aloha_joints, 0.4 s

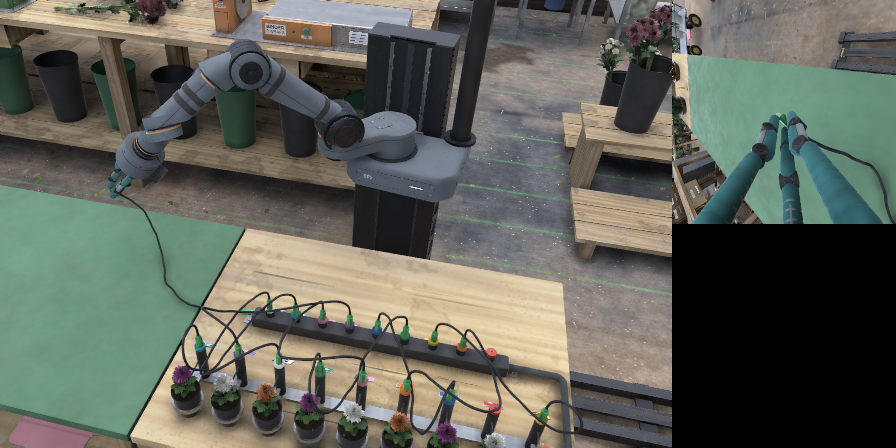R joints 41 10 42 88 -64 34 -74, 443 -617 949, -1 -64 -77, -86 40 -32, 15. Torso joints 733. Base. Camera 1408 347 1861, -73 -27 -63, -36 93 2
[0.712, 0.176, 0.739, 1.528, -1.121, 0.595, -1.292, 0.12, 0.733, 0.000, 0.000, 0.000]

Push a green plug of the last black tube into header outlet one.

[0.636, 0.155, 0.477, 1.748, -1.015, 0.743, -1.346, 0.00, 0.733, 0.000, 0.000, 0.000]
